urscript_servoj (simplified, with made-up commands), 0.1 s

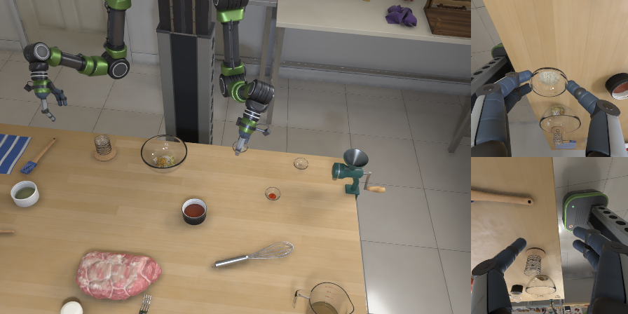R joints 44 4 123 37 -100 157, 411 -411 132, 0 26 -97, -100 0 0, 74, tips 0 -46 145, 12 44 146, -12 45 147. L joints 27 8 122 30 -98 160, 479 340 147, -3 -18 -98, 99 -17 0, 52, tips 0 34 145, 12 -35 146, -12 -35 147. Torso joints 714. Base. Camera 1695 443 1412, -67 -7 -74, -15 99 5
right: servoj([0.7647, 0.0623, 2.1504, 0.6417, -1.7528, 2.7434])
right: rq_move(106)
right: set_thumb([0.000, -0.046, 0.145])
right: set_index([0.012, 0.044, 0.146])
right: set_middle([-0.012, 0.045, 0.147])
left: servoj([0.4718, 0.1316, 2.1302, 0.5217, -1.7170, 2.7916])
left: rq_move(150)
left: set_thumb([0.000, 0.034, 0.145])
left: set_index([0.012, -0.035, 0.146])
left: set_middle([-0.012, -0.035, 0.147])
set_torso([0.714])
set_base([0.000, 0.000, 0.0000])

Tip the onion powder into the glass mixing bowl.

right: servoj([0.7658, 0.0622, 2.1505, 0.6429, -1.7531, 2.7431])
right: rq_move(105)
right: set_index([0.012, 0.045, 0.146])
right: set_middle([-0.012, 0.046, 0.147])
left: servoj([0.2333, 0.1121, 2.1865, 0.4463, -1.7450, 2.7099])
left: rq_move(180)
left: set_thumb([0.000, 0.025, 0.143])
left: set_index([0.012, -0.027, 0.145])
left: set_middle([-0.012, -0.028, 0.146])
set_base([0.000, 0.000, 0.0002])
